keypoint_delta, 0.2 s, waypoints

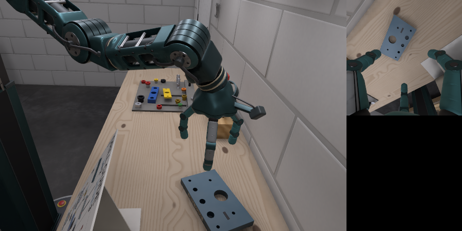R 93 326 429, 0 100 0, -93 0 -37, 116, tips 0 -66 153, 58 33 152, -57 33 153. Base. Camera 547, 2 51 86, 100 -4 0

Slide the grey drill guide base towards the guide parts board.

R500522500i500500500m500500500 B500500500
